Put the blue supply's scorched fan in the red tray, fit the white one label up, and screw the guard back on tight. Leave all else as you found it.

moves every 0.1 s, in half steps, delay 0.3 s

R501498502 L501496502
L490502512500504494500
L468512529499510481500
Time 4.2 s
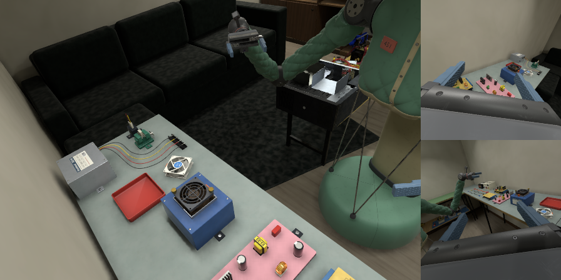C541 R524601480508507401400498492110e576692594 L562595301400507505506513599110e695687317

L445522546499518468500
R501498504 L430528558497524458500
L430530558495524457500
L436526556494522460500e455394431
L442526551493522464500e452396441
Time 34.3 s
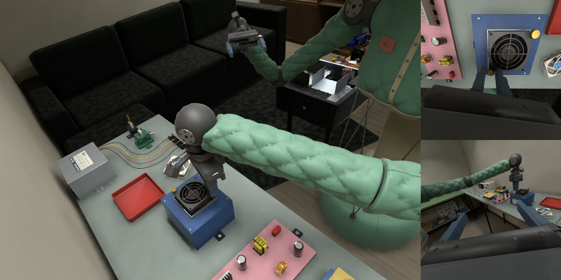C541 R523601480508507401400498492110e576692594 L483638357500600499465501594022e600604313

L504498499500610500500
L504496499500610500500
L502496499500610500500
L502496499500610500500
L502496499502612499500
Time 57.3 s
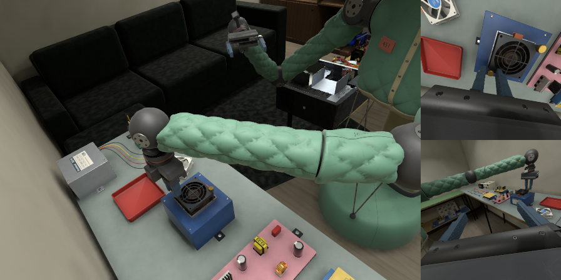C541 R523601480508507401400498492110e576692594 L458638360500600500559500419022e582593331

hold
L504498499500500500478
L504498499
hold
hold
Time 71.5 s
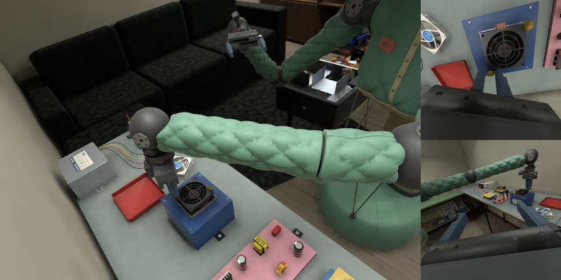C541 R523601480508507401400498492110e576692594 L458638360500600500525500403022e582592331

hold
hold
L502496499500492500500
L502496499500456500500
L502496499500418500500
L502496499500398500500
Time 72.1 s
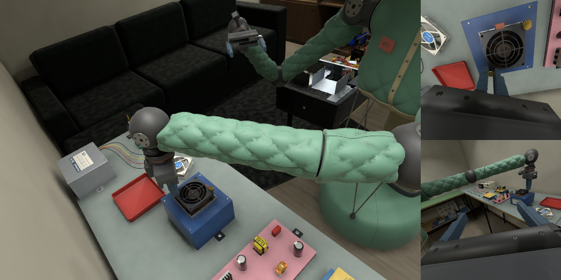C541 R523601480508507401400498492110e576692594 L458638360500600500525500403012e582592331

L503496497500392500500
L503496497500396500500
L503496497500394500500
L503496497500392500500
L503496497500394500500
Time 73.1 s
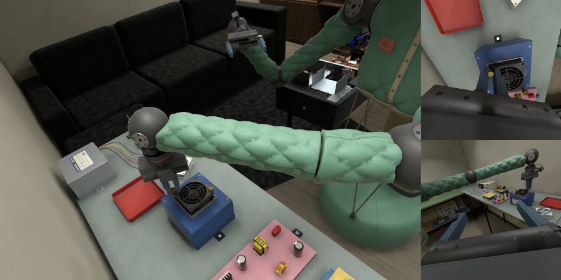C541 R523601480508507401400498492110e576692594 L458638360500600500597500525012e582593332

L506496498500396500500
L507496497500392500500
L508496499500394500500
L508496499500394500500
L506496500500394500500
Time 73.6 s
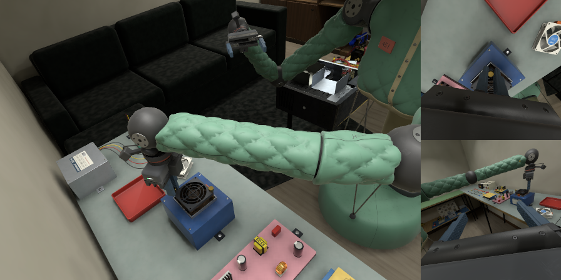C541 R523601480508507401400498492110e576692594 L458638360500600500525500597012e582594332

L506496500499392498500
L506496500502394499500
L507496502502394499500
L506496500499396498500
L507496502500394500500
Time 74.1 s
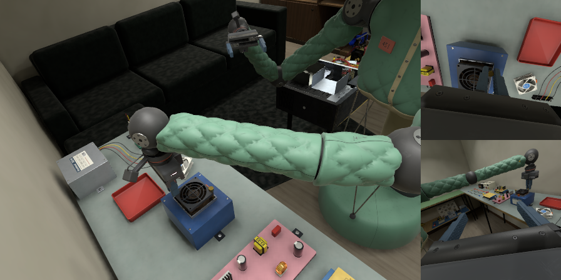C541 R523601480508507401400498492110e576692594 L458638360500600500434500575012e582595331

L505494502502394499500
L505494502502394499500
L504494500500396500500
L504496500500396500500
L504496500502402499500
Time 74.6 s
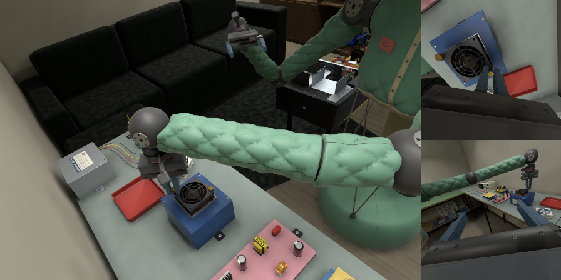C541 R523601480508507401400498492110e576692594 L458638360500600500401500487012e582596331

L502498499502438499500
L502498499500478500500
L504496499
hold
hold
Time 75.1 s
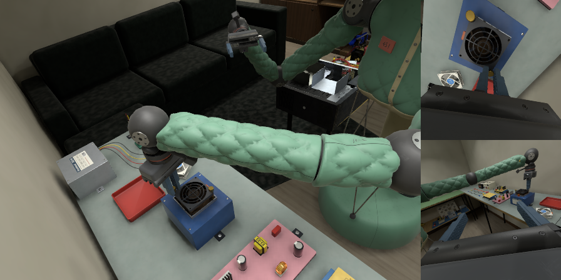C541 R523601480508507401400498492110e576692594 L458637360500600500443500418012e582597332

hold
L502500499
L502502499500500500510
hold
hold
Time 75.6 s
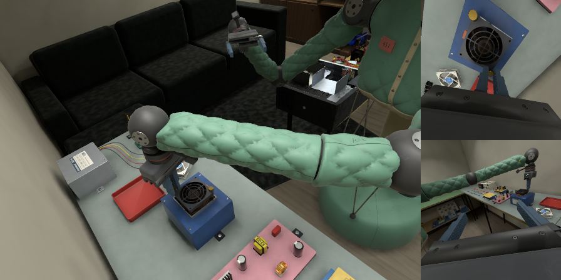C541 R523601480508507401400498492110e576692594 L458637360500600499445500417012e582597332

hold
L504492499501502502504
L506472500500508500500
L512452498496518495524
L523456498489544489500
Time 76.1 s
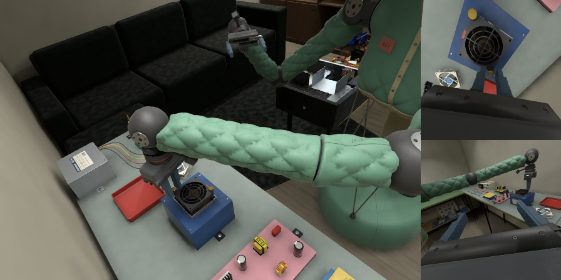C541 R523601480508507401400498492110e576692594 L458638360500600499445500417026e582597332

L533476496483572483527
L537490495477586483500
L534492494474590486522
L531492493469592490500
L528494494468590495506
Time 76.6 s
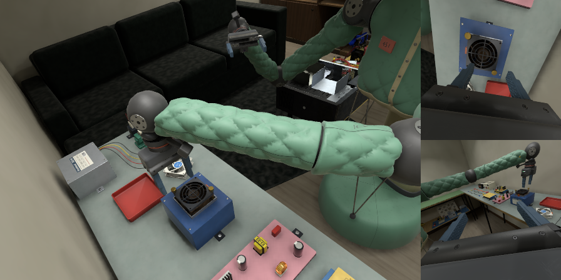C541 R523601480508507401400498492110e576692594 L462630359506599491421499439072e581591332

L521496494467586502500e527476471
L515500494466584506500e537482463
L509502497468580512500e542488459
L506506500470574516500
L504510500475566518500
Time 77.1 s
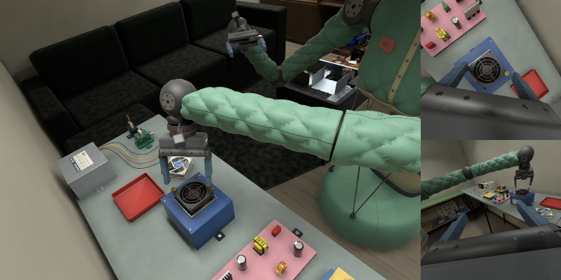C541 R523601480508507401400498492110e576692594 L470630358489591459403499525100e588584325

L505516502482554515497
L504528500489534511500
L503534501
L501532502
L502520499
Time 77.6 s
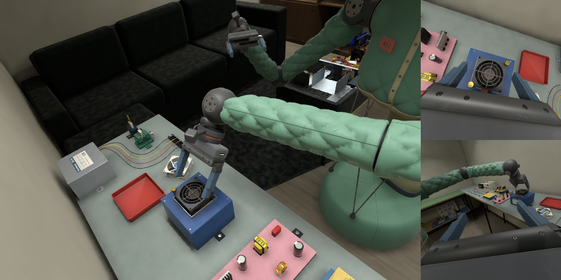C541 R523601480508507401400498492110e576692594 L471633358452576457434500575100e602582312

L504508499
L504500499500500500460
L504496499500502500460
L504498499500500500460
L502498499500500500490
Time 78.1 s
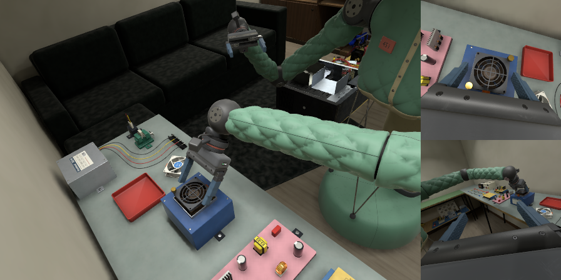C541 R523601480508507401400498492110e576692594 L470639358450575458436500577086e603586311

L502498499500500500490
L501498497500500500490
hold
L504498499
hold
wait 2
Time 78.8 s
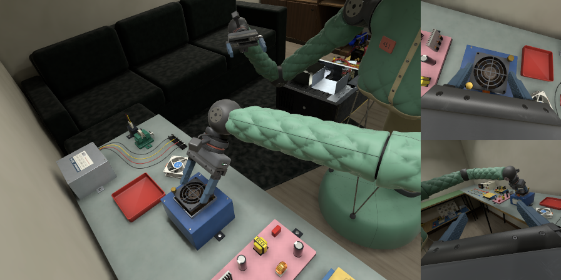C541 R523601480508507401400498492110e576692594 L471639358450575458436500577079e603586311

L502494499
L502492499
L502490499
L504490499
L504490499
L504490499
L502488499
L502486499
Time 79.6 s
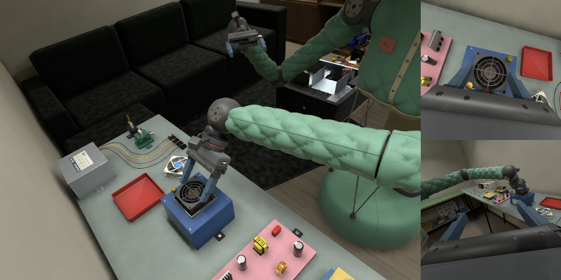C541 R523601480508507401400498492110e576692594 L470638358450575458436501577079e603586311

L502482499
L504476499e492492507
L504472499e492492507
L502470499e492494507
L502472499e492494507
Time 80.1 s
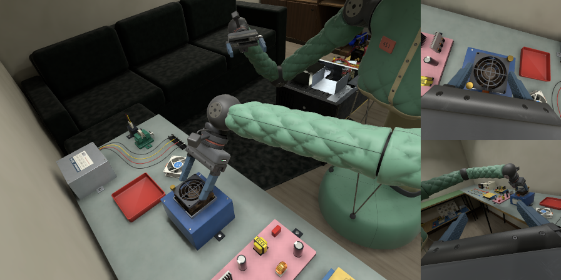C541 R523601480508507401400498492110e576692594 L471636358450575458436501577079e603584311

L502476499
L504484499
hold
L502494499
L502496499
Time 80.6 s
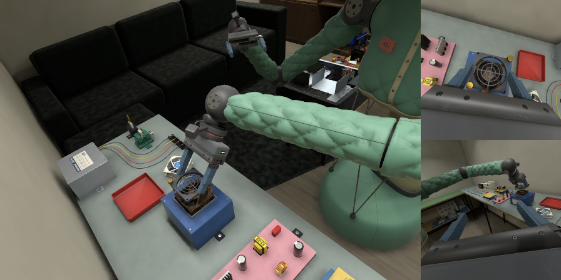C541 R523601480508507401400498492110e576692594 L471629358450575458436500577079e604581311

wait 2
R496476482500504500500 L525496482
R488452462500508500500 L548494463
R480432441501512502500 L570492442
R473426429503516501500 L583494435e572504452
R467428416504520500500 L591492430e587504446
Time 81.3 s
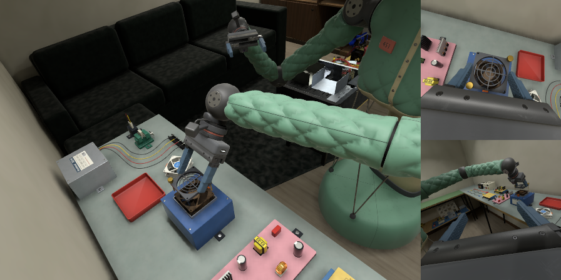C541 R523600479507507400400498493110e574691593 L472628357450575457436501577079e605581310

R463438407506522500500e407440434 L593492429e592506449
R457460396510526498500e412446424 L593492429e593508452
R455484391516528496500e422452416 L590494432e592510459
R454508393518528496500 L576494442e576508469
R455528395521528494500 L568494447
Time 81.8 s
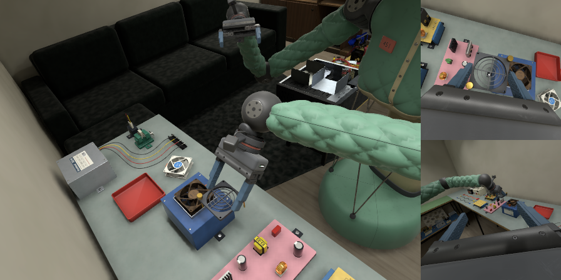C541 R514583459492510401400498507110e552676583 L493627340449575458436500577079e628581296

R457548401523526493500 L556494460
R458556405522526492500 L548492467
R459564407522526490500 L534494477500500500500
R459564407522526490500 L523494483
R459562408521526488500 L513496495
